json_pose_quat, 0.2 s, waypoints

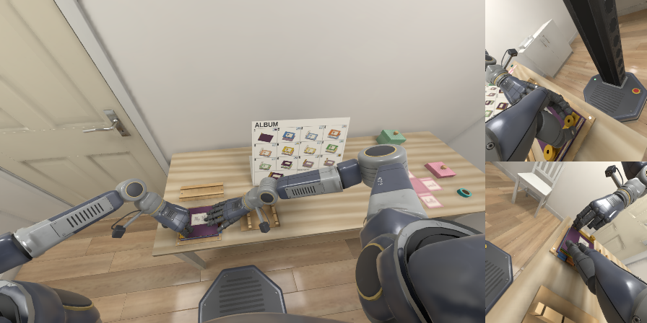R 341 -1 14, 1 5 -100, 0 100 5, 30, tips 56 104 75, 27 143 97, 4 154 102, -18 145 97, -40 123 85. L 317 190 50, 0 0 -100, 45 89 0, 22, tips 16 -26 124, 24 -65 126, 5 -61 125, -10 -43 56, -22 -42 51. Base. Camera 109 -10 675, 63 -8 -77, -13 -99 0
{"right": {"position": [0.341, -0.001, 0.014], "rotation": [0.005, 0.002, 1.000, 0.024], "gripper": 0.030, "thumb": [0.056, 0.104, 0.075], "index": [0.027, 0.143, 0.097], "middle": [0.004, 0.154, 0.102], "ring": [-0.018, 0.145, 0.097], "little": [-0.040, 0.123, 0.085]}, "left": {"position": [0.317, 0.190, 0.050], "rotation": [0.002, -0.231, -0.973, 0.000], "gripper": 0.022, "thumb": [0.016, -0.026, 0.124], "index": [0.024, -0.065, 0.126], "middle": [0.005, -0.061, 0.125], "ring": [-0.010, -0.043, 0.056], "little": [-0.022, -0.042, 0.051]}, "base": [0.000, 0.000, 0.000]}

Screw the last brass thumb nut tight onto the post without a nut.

{"right": {"position": [0.341, -0.006, 0.008], "rotation": [-0.002, -0.002, 1.000, 0.000], "gripper": 0.015, "middle": [0.004, 0.137, 0.118], "ring": [-0.017, 0.144, 0.098], "little": [-0.040, 0.122, 0.086]}, "left": {"rotation": [0.002, 0.103, -0.995, -0.001], "gripper": 0.027, "thumb": [0.015, -0.025, 0.124], "index": [0.024, -0.067, 0.126], "middle": [0.006, -0.068, 0.125], "ring": [-0.010, -0.041, 0.063], "little": [-0.022, -0.039, 0.056]}}
